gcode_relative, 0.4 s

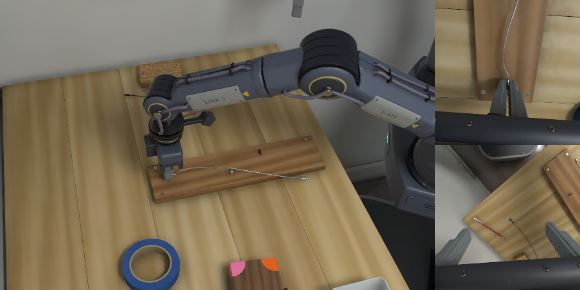R 444 -36 303, 0 0 -100, 0 100 0, 110. L 623 336 47, 1 0 -100, -54 84 0, 3. Camera 311 1008 979, 19 -63 -75, -95 -32 3

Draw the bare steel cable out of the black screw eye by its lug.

T2 G91 G1 X0.4 Y-0.2 Z-8.4 A0.1 B0.6 C0.0 S0.0
